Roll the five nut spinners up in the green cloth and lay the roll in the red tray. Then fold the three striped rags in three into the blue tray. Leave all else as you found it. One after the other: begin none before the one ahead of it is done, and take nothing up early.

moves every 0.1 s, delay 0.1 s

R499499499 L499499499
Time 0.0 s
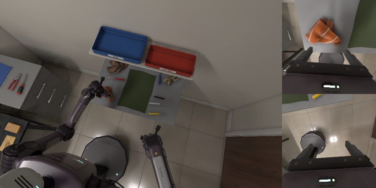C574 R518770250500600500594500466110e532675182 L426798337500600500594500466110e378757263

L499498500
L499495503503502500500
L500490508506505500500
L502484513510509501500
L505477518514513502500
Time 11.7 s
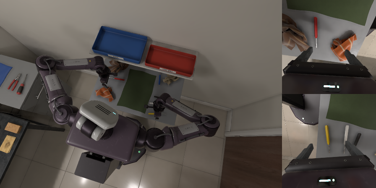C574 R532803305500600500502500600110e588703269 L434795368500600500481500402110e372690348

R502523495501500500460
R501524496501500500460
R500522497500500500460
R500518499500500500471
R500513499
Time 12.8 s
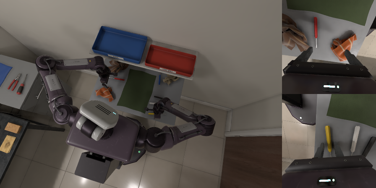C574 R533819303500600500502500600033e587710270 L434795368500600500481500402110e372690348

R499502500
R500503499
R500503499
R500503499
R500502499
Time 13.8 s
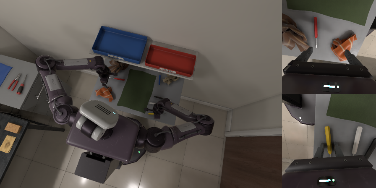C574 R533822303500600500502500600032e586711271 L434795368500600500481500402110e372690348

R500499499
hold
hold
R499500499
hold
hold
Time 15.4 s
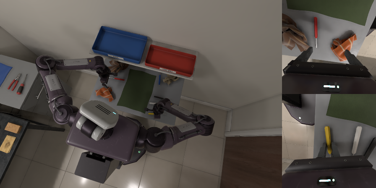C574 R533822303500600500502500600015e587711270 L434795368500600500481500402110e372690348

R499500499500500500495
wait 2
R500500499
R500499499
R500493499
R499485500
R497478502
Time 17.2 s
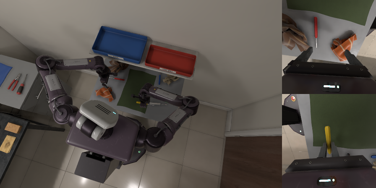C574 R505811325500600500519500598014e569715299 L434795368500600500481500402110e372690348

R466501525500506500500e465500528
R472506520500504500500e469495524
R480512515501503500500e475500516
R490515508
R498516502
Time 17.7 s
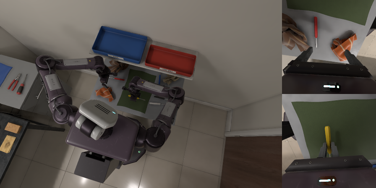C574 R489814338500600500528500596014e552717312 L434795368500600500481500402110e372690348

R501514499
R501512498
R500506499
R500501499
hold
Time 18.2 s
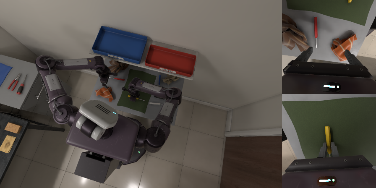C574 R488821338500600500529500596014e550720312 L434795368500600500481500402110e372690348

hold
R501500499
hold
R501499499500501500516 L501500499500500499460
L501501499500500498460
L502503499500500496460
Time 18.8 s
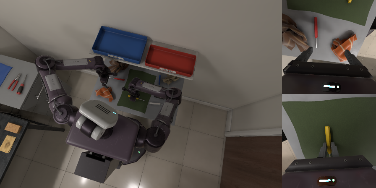C574 R488821338500600500529500596014e550720312 L434795368501600500481500402110e372690348

L503504500499500494500
R500496499 L504506500499500492460
R500490499 L505507500499499490460
R502483499 L505508500498499488460
R504476498500499500500 L505509501498500487467
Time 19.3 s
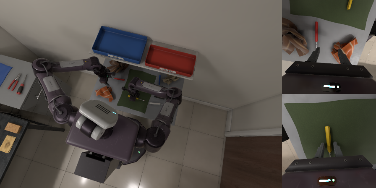C574 R488818338500600500530500596030e550720312 L436798368516599498481501402054e367693345

R513477495500498500500 L506509501498500488500
R527485491500497500500 L506509501499499488500
R538493488499496500500e531487483 L506509501499499487500
R542497487499495500500 L507508500498499487500
R541499488500495500500 L506508501498499487500
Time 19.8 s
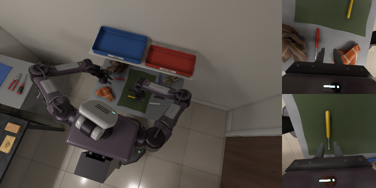C574 R501810335500600500524500597030e561713308 L439804369539592495483501402028e360698339

R541501488500495500500 L505509501499500487500
R541501488500495500500 L505509502499500487500
R541500488500496500500 L506508503499499487500
R541500488500496500500e522490472 L510509507499499488500
R538502488500495500500e519491473 L515511513498500490500
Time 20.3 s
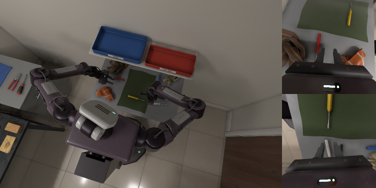C574 R524810329500600500516500599030e577708292 L442809371560580492484503401028e357703336

R531507490500496500500e513495479 L518510518499500493500
R520514494e505501490 L518507519
R509517497 L514507516
R503517498 L510509512
R500515498 L505509507
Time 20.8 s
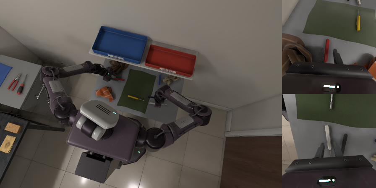C574 R535817325500600500511500599030e583707283 L451815381566574491484502401028e366710342

R499512499 L502507502
R500508499 L500505499
R500503499
hold
hold
hold
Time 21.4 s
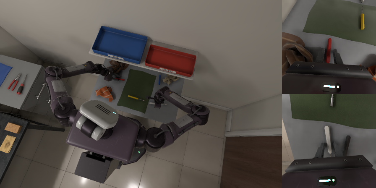C574 R535822325500600500511500599030e582710284 L452818382566574492484503401028e370713343

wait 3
R500500499500499500495
L500500499
L500502499
L500502499e505500503
L500502499
R500499499500500500495 L500502499
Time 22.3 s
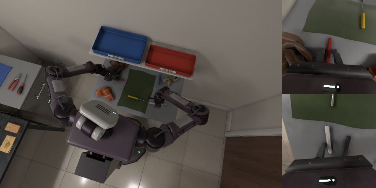C574 R535822325500600500510500599025e582710284 L452819382566574492484503401028e370713344

L500502498
R500499500501500500495 L500501499
L500502500
R500500499500500500495 L500502500
L500501499
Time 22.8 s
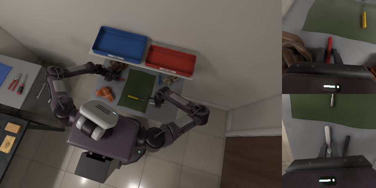C574 R535822325500600501510499599015e582710284 L452820382566574491484503401028e371713344

R500500499500500500495 L500501499
hold
L500499499
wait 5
R500494499 L500499499500500500493
R500487499
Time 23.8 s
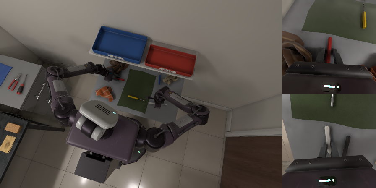C574 R535822325500600500510500599014e582710284 L452820382566574492484503401028e371713344

R498479500
R494475502500501500500
R482480507500502500500
R470488513500503500500 L500499499500500500493
R464495516500504500500
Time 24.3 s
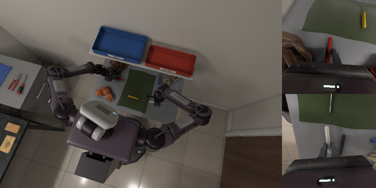C574 R532812327500600501512499599014e582707285 L452820382566574492484503401021e371713344

R462498517500505500500e475506534 L500499500500500500494
R462500516500505500500
R462500516500504500500
R462500515500504500500 L500499498
R463499516500505500500
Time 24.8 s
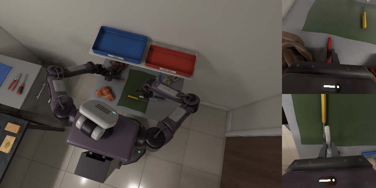C574 R511811336500600500520500598014e569711301 L452820382566574491484503401014e371713344

R464500516501505500500
R466502514501504500500
R474507511500503500500
R483513507
R492516503501501501500e489506504
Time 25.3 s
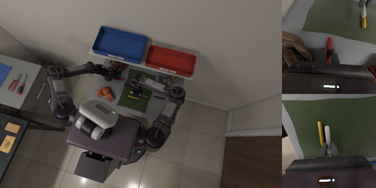C574 R493812345501600500528500596014e553716313 L452820382566574491484503401014e371713344

R499515500
R501513499
R501511499
R501506498
hold
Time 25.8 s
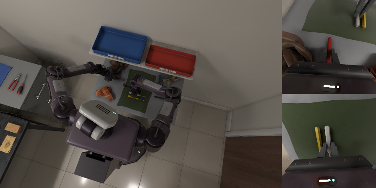C574 R491821346500600501529499596014e549719313 L452820382566574491484503401014e371713344

R500499499
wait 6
R501499499500500500510
R501499499500500500506
hold
hold
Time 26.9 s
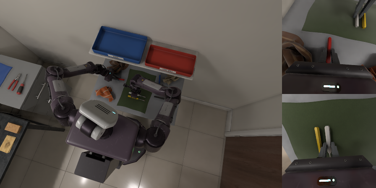C574 R491821346500600501529500596021e549719313 L452820382566574491484503401014e371713344

hold
hold
R500497498
R500492498
R501489499
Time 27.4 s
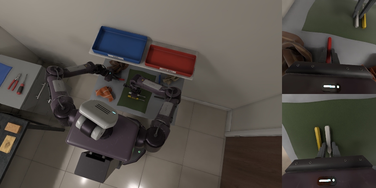C574 R490821346500600500529500596020e549719313 L452820382566574491484503401014e371713344

R501488499
R501491499
hold
R500499499
R500499499
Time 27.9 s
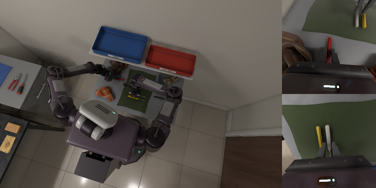C574 R491816346500600501529499596020e550717313 L452820382566574491484503401014e371713344

hold
R503497498500500500510
R506492497
R512488496 L501496497
R519485494 L500490495
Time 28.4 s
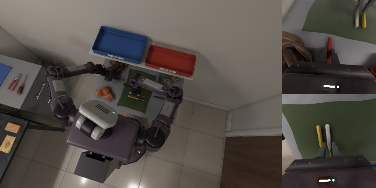C574 R492815345500600500529500596020e552716313 L452820382566574491484503401014e371713344

R527487493 L500484490
R536493494500499500500 L501479484
R541499493 L505480475
R542500493e525491481 L511486466
R542500493e524489480 L518491461
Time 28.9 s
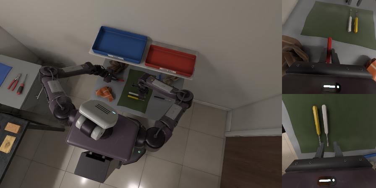C574 R508810343500600500528500596030e565712305 L452812375566575492485503401014e364709341

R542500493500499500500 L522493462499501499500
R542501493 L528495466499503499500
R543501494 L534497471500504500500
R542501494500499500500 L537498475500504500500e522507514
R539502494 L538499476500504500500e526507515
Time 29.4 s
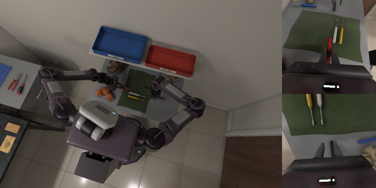C574 R531810339500600500527500596030e577707292 L466809357566574489481502402014e365710341

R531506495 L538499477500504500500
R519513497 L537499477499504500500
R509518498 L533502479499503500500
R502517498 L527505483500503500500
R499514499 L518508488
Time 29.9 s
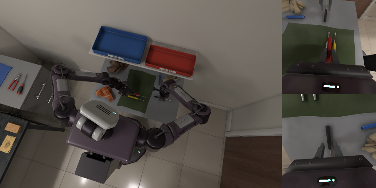C574 R545816337500600500526500597030e581707285 L487809344565574483474501403014e379715347

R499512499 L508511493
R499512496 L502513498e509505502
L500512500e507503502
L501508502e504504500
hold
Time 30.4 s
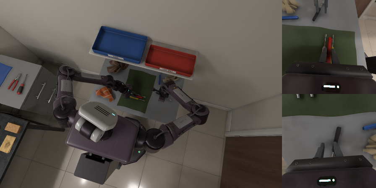C574 R545819338501600503526497596030e581709286 L492815341565574482472501404014e386719349

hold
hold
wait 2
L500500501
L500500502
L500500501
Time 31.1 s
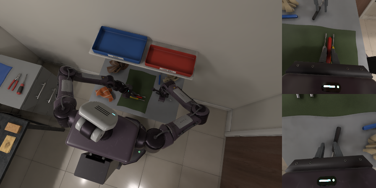C574 R545819338501600503526497596030e581709286 L492816341565574482472501404014e386720348

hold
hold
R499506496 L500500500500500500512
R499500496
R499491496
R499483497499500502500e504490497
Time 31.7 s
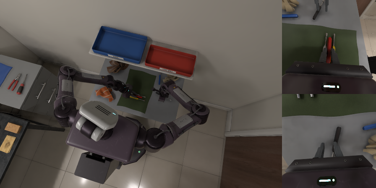C574 R545818338501600502526498597030e581709285 L492817342565574482472501404014e386720348

R499482498502502507500e508490488
R500487499504504512500e511495478 L499498498
R501493500505505514500e510499476 L498493499
R501497501506505514500e509499476 L496487501
R500498502506505514500 L491481502500500501500
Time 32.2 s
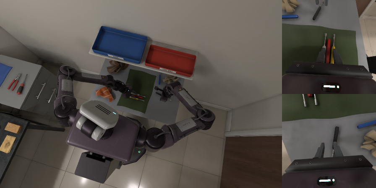C574 R546812338485599506531499595030e586706276 L491815341565574482472501404026e385719348

R500497501506505514500 L484479501501500503500
R501497501506505515500 L476482500502501506500
R501496501506505515500 L469489499502501509500
R501497501506505514500 L465493498502500511500
R501497501506504514500 L464494498503500511500e487482498
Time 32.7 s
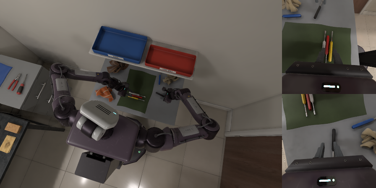C574 R546811339460590520541498591030e589706264 L481806342558580484472501404026e377711348

R501498503507505514500 L464493499503501511500
R501500504506505514500 L464493499503501511500
R499505506504503510500 L464493499503500511500
R497509508 L464493499503500511500
R497510508501501501500 L466494500502500510500
